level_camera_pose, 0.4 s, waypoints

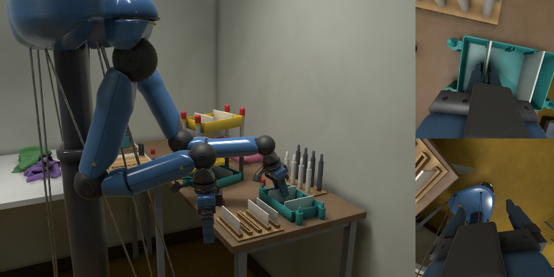R 0 539 964, 7 100 0, -1 0 -100, 94. L 291 593 1348, 37 92 16, 41 0 -91, 20. Base. Camera 636, 0 27 96, 100 1 0
R500635491507600500499500400094 L573648587537592516541500409020 B500500500

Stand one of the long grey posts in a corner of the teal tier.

R500635491507600500500500400094 L575636584537591516541500409034 B500499500
